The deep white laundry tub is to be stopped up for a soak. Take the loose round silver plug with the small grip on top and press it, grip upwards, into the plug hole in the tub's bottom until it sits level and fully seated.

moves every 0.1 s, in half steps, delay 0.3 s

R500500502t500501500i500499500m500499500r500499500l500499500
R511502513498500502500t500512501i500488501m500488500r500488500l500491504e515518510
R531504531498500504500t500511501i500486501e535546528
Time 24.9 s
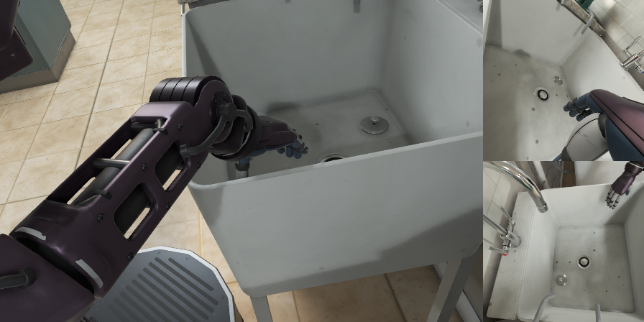C544 R494595341500600500562500579081t513490603i518589604m503590605r489590602l476588586e449544263

R556508552497498506500t500514500i500487500m500488500r500489500l500493504e568566549
R574512569495496509500t500512500i500489500m500488500r500489500l501487503e603550562
R585512580495496511500t500512500i500494500m500488500r500488500l501489502e630520567
R587512581495498511500t500506500i500495500m500495500r500494500e638488568
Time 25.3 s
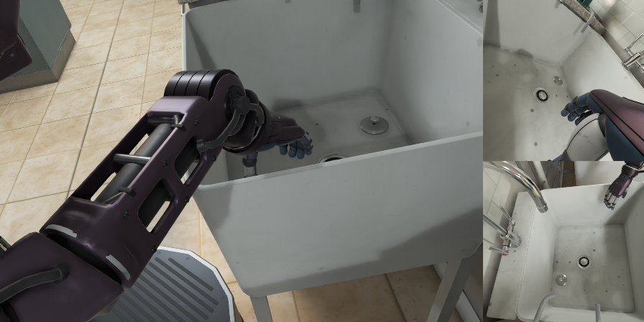C544 R498596344498600500562502579065t513500604i518576605m503579605r489579602l476580589e452548266

R587512581495498511500t500501500i500499500m500498500r500495500l500497500e628478573
R587512579495498511500t500509499i500495499m500498499e609486583
R589510579495498511500t500499500i500499500m500499500e586504593
R589510579497498510500t501510499i500494500m500496500
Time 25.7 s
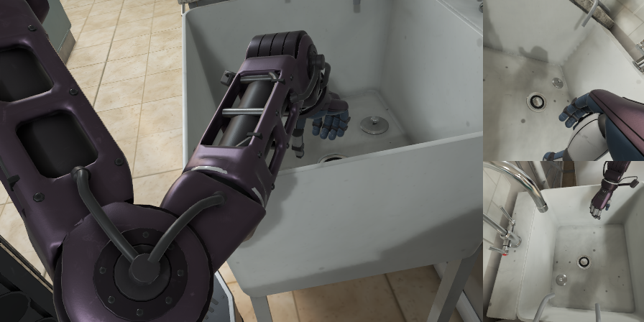C544 R514599359491599496559509580044t513512604i518568605m503568605r490568602l477568592e475554278

R587512579497498510500t500498500i500500501m500499500
R585514582497498510500m500499500
R583514582497498510500e543512626
R585514584497498508500e540498635
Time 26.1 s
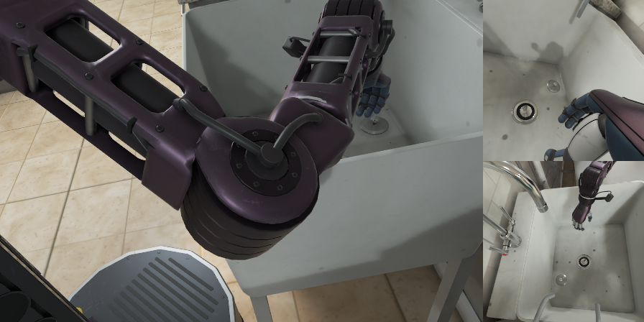C544 R532601373483598492557517580035t513517604i518564605m503565605r490565602l477567592e494553296

R578512576496498504500
R568510569
R543506548
R519504524
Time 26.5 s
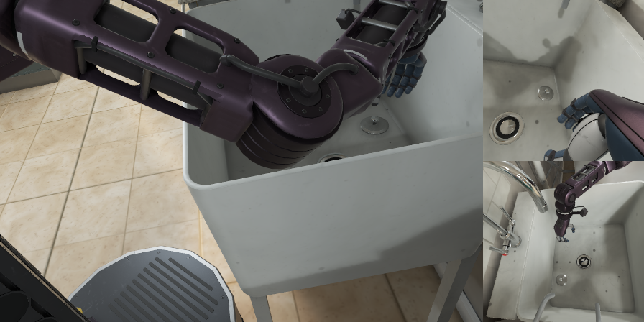C544 R549604388475596489555523580039t513514604i518565606m503565605r490565602l477567592e503556321

hold
hold
hold
hold
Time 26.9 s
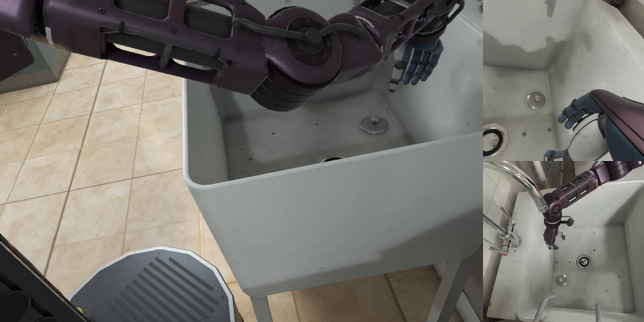C544 R557605396475596488554524580039t513514604i518565606m503565605r490565602l477567592e505553339

hold
R496498500
hold
R496498500
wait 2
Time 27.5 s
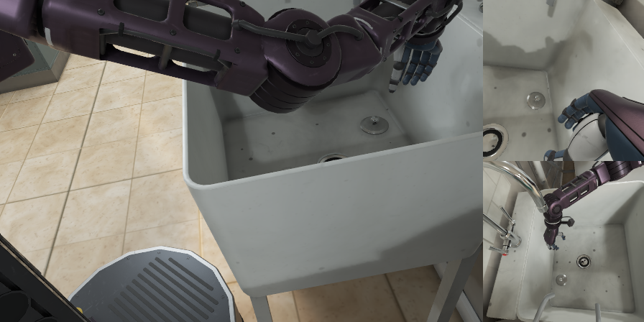C544 R556605396476596488554524581039t513514604i518565606m503565605r490565602l477567592e505554339

hold
R496500504
R493502511500504500500
R490506521498506500500e501496512
R485510534496510498500e502492520
R485514544494514497500e503488526
R481518552493516495500e501488532
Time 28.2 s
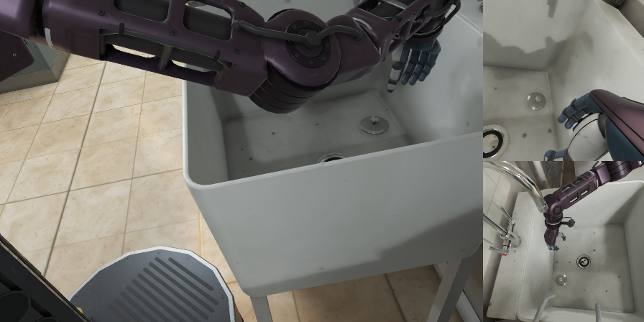C544 R556605397476596488555524580039t513514604i518565606m503565605r490565602l477567592e505554339

R480520554495518492500e504488534
R480518556497520490500e502486536
R480518558497520488500e500482540
R484516558499522486500e500480542
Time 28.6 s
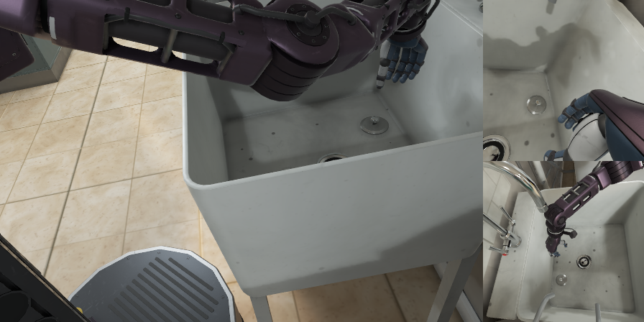C544 R553609406476596486563526573039t513514604i518565606m503565605r490565602l477567592e506551346

R490514555500522484500e498478542
R493510549504520481500e500476538
R499506544508520479500e502472536
R506500538510518479500e502470534
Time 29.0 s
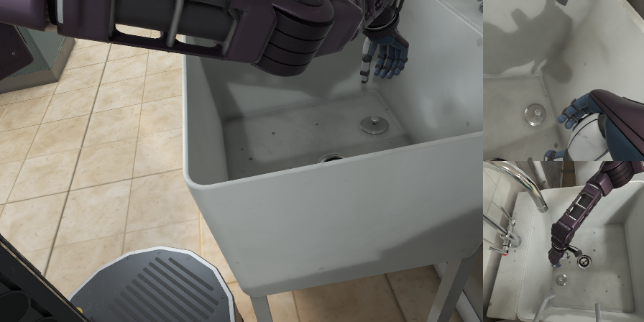C544 R550613418482598488575521563039t513514604i518565606m503565605r490565602l477567592e506548354

R513496531510516481500e499472532
R517490526510514481500e499472530
R518486520510512483500e499472524
R520484516510508485500e498474520
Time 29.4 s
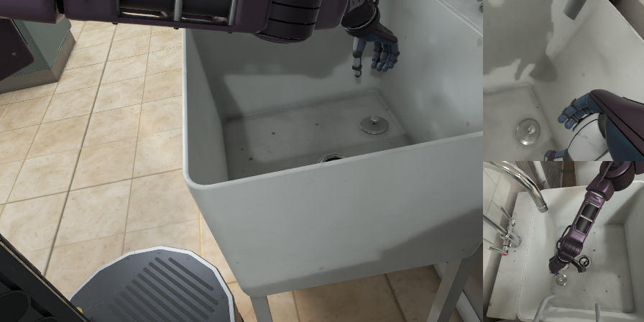C544 R551614426494600494584508553039t513514604i518565606m503565605r490565602l477567592e506542361

R521482510511506487500e502476520
R519484508509506489500e499482514
R515484506507504491500e499482510
R508488503505502493500
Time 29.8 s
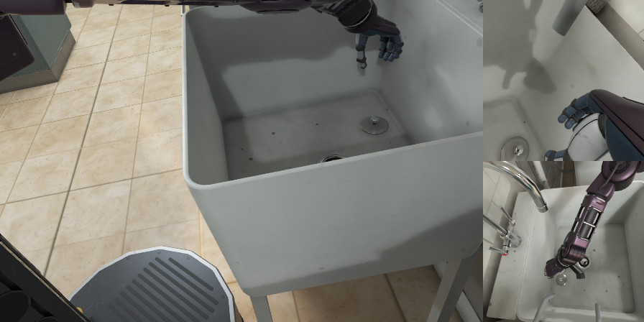C544 R555612430504600500588497548039t513514604i518565606m503565605r490565602l477567592e505538365

hold
R500498498
hold
R498498500
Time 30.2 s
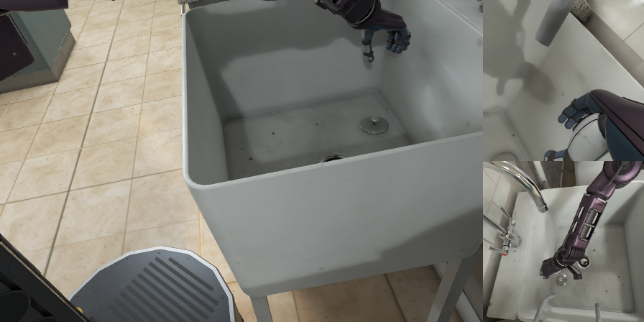C544 R559609432510599506589488545039t513514604i518565606m503565605r490565602l477567592e506535367

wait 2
R498504498
R498514498e500516502
R498528500e500530502
R498542500e500544502
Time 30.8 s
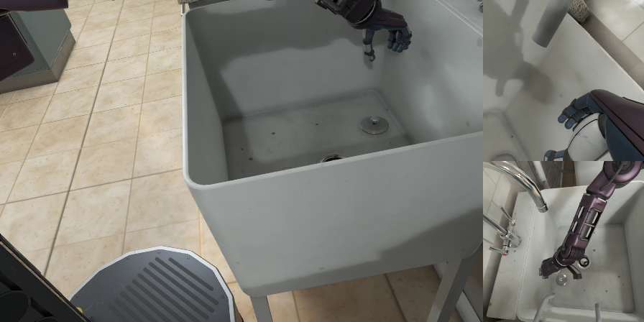C544 R559609432511599506589488545039t513514604i518565606m503565605r490565602l477567592e506535367

R498552500e496554504
R496552500e494554505
R496546500e496546502
R498540500e500542502
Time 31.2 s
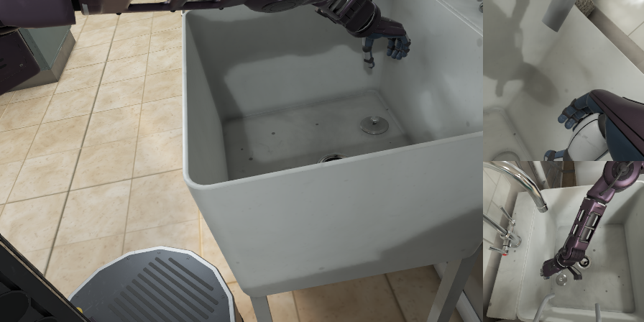C544 R559615432511599506589488545039t513514604i518565606m503565605r490565602l477567592e505540367

R498540500e500544500
R498540500e500544500
R498540498e500542500
R498538498e500540500
